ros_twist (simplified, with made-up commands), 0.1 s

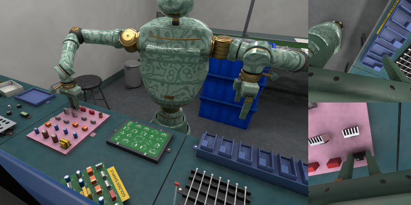R 351 -482 14, -1 0 -100, -23 -97 0, 28. L 405 311 171, -1 0 -100, 100 1 -1, 110. Base. Camera 1070 102 574, -82 -17 -54, -21 98 2

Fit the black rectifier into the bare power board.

right_twist: {linear: {x: 0.000, y: 0.009, z: -0.006}, angular: {x: 0.02, y: 0.02, z: -0.10}}
right_gripper: {position: 0.010}
left_twist: {linear: {x: 0.000, y: 0.000, z: 0.000}, angular: {x: 0.00, y: 0.00, z: 0.00}}
left_gripper: {position: 0.110}
cmd_vel: {linear: {x: 0.000, y: 0.000}, angular: {z: 0.00}}
